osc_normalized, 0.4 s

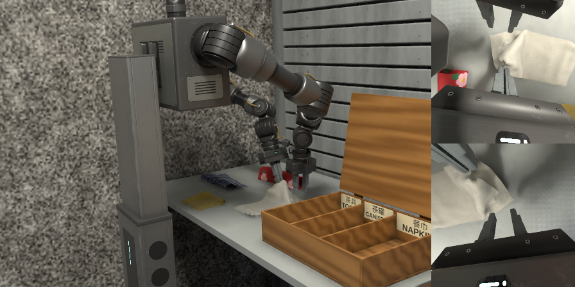R 502 -29 55, 0 9 -100, 100 1 0, 32. L 475 69 79, 6 -29 -95, -100 -1 -6, 2. Base. Camera -636 -1492 639, 46 86 -21, 87 -48 -6

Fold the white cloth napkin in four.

[-0.001, 0.005, -0.003, 0.000, 0.000, 0.000, 0.42, -0.007, 0.001, 0.011, -0.010, -0.010, 0.001, 1.00, 0.000, 0.000, 0.000]
